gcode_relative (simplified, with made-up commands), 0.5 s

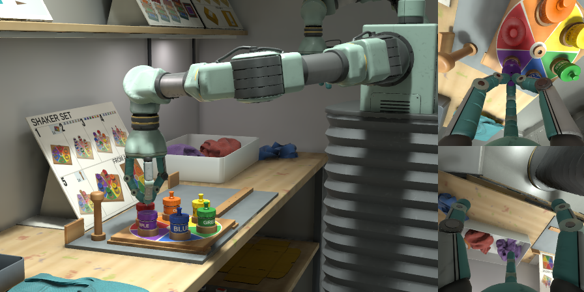R 408 -324 306, 0 0 -100, 0 100 0, 142, tips 0 -82 147, 71 41 147, -71 41 147. L 445 536 109, 0 0 -100, -30 -95 0, 4, tips 0 10 146, 8 -5 145, -10 -5 145. Base. Camera -368 1642 447, 49 -86 -16, -87 -50 0

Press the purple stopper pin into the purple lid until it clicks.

T2 G91 G1 X-0.3 Y0.0 Z-0.3 A0.0 B0.0 C0.0 S0.0
T2 M100 (index) 1.5 0.1 0.7
